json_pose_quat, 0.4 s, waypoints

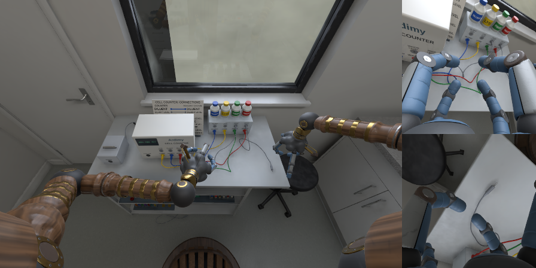R 626 -494 935, 0 0 -100, 21 98 0, 22, tips 0 -21 163, 146 0 157, 0 21 163, -143 0 161. L 538 -7 1085, 85 -22 -48, 38 -38 84, 56, tips 0 38 179, 37 0 179, 0 -38 179, -38 0 179. Base. Head 0 50. Camera 114 -4 1745, 64 0 -77, 0 -100 0
{"right": {"position": [0.626, -0.494, 0.935], "rotation": [0.002, -0.108, -0.994, -0.001], "gripper": 0.022, "thumb": [0.000, -0.021, 0.163], "index": [0.146, 0.000, 0.157], "middle": [0.000, 0.021, 0.163], "ring": [-0.143, 0.000, 0.161]}, "left": {"position": [0.538, -0.007, 1.085], "rotation": [0.357, 0.748, 0.425, 0.364], "gripper": 0.056, "thumb": [0.000, 0.038, 0.179], "index": [0.037, 0.000, 0.179], "middle": [0.000, -0.038, 0.179], "ring": [-0.038, 0.000, 0.179]}, "base": [0.000, 0.000, 0.000], "head": [0.001, 0.874]}

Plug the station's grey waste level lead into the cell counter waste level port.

{"right": {"position": [0.628, -0.494, 0.934], "rotation": [0.002, -0.109, -0.994, 0.000], "thumb": [0.000, -0.020, 0.162], "ring": [-0.147, 0.000, 0.156]}, "left": {"position": [0.539, -0.007, 1.084], "rotation": [0.357, 0.748, 0.424, 0.364], "index": [0.038, 0.000, 0.178], "middle": [0.000, -0.039, 0.178], "ring": [-0.039, 0.000, 0.179]}, "base": [-0.037, 0.063, 0.000]}
